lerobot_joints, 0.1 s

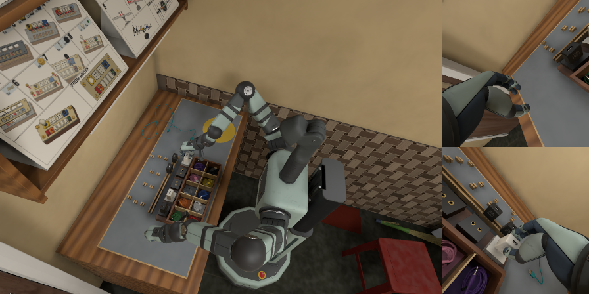R joints 132 26 45 119 51 17 1, 511 -147 99, 3 3 -100, 100 -9 2, 16, tips 12 24 104, 20 52 105, 5 53 104, -9 36 47. L joints 161 31 6 120 21 0 -24, 500 290 160, 1 0 -100, -100 0 -1, 32, tips 13 -17 104, 20 -62 105, 5 -62 106, -8 -34 55. Torso joints 638. Base. Camera 292 559 1224, 4 -59 -81, -97 -21 10
{"right_j1.pos": 131.7, "right_j2.pos": 25.8, "right_j3.pos": 44.7, "right_j4.pos": 118.9, "right_j5.pos": 50.7, "right_j6.pos": 17.0, "right_j7.pos": 1.2, "right_grip.pos": 20, "right_thumb_x.pos": 12.5, "right_thumb_y.pos": 23.9, "right_thumb_z.pos": 104.2, "right_index_x.pos": 19.9, "right_index_y.pos": 52.4, "right_index_z.pos": 105.4, "right_middle_x.pos": 4.6, "right_middle_y.pos": 52.8, "right_middle_z.pos": 104.4, "right_ring_x.pos": -9.0, "right_ring_y.pos": 36.1, "right_ring_z.pos": 46.8, "left_j1.pos": 160.5, "left_j2.pos": 31.1, "left_j3.pos": 5.6, "left_j4.pos": 119.6, "left_j5.pos": 21.2, "left_j6.pos": -0.4, "left_j7.pos": -24.2, "left_grip.pos": 40, "left_thumb_x.pos": 13.0, "left_thumb_y.pos": -16.8, "left_thumb_z.pos": 104.4, "left_index_x.pos": 20.1, "left_index_y.pos": -61.7, "left_index_z.pos": 105.4, "left_middle_x.pos": 5.1, "left_middle_y.pos": -62.0, "left_middle_z.pos": 105.6, "left_ring_x.pos": -8.2, "left_ring_y.pos": -33.7, "left_ring_z.pos": 55.0, "t1.pos": 638.4, "forward.pos": 0.0, "left.pos": 0.0, "turn_left.pos": 0.0}

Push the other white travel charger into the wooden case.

{"right_j1.pos": 129.3, "right_j2.pos": 25.2, "right_j3.pos": 43.8, "right_j4.pos": 118.3, "right_j5.pos": 49.5, "right_j6.pos": 19.0, "right_j7.pos": 1.0, "right_grip.pos": 1, "right_thumb_x.pos": 16.5, "right_thumb_y.pos": 55.9, "right_thumb_z.pos": 89.2, "right_index_x.pos": 17.5, "right_index_y.pos": 35.1, "right_index_z.pos": 98.8, "right_middle_x.pos": 4.2, "right_middle_y.pos": 38.4, "right_middle_z.pos": 98.0, "right_ring_x.pos": -9.0, "right_ring_y.pos": 36.4, "right_ring_z.pos": 46.9, "left_j1.pos": 160.2, "left_j2.pos": 31.0, "left_j3.pos": 5.7, "left_j4.pos": 119.3, "left_j5.pos": 21.2, "left_j6.pos": -0.5, "left_j7.pos": -24.1, "left_grip.pos": 40, "left_thumb_x.pos": 12.7, "left_thumb_y.pos": -16.3, "left_thumb_z.pos": 104.3, "left_index_x.pos": 20.0, "left_index_y.pos": -61.5, "left_index_z.pos": 105.4, "left_middle_x.pos": 5.1, "left_middle_y.pos": -62.5, "left_middle_z.pos": 104.9, "left_ring_x.pos": -8.1, "left_ring_y.pos": -33.7, "left_ring_z.pos": 55.1, "t1.pos": 638.1, "forward.pos": 0.0, "left.pos": 0.0, "turn_left.pos": 0.0}
